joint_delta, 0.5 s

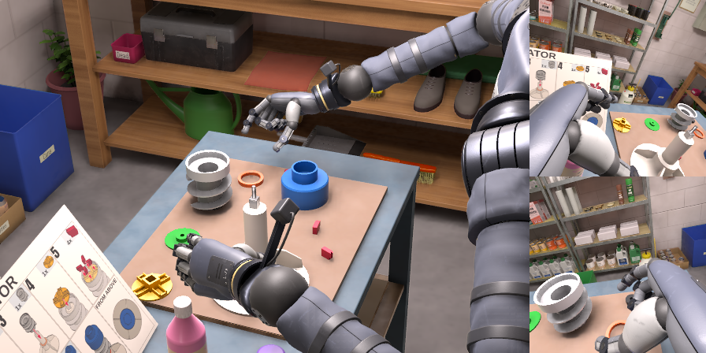R joints 37 64 -64 86 -8 3 133, 607 -313 115, 34 71 -61, 94 -31 16, 45, tips 16 5 124, 15 88 125, 6 43 74, -10 40 66, -21 39 60. L joints -24 61 14 128 85 -29 37, 444 238 262, 17 -82 -54, -98 -12 -14, 96, tips 15 12 123, 21 -106 124, 4 -106 125, -13 -107 122, -28 -104 102. Torso joints 709. Base. Camera 17 1151 1040, 31 -78 -54, -94 -35 -4

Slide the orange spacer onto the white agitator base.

R843442050416514507619499t500500500i500500500m500500499r500500500l500500499 L555613473505461414610500 B500500500
